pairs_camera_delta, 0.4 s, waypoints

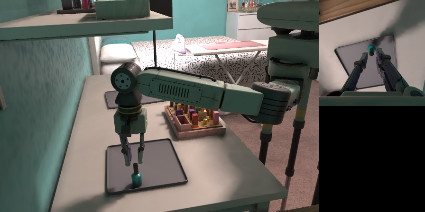R -74 151 772, 4 92 40, -100 1 8, 23. Base. Camera 1344, -4 -92 -39

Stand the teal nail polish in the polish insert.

position x=+3 y=+28 z=+13 | base forward=+0 left=+0 turn_left=+0.0
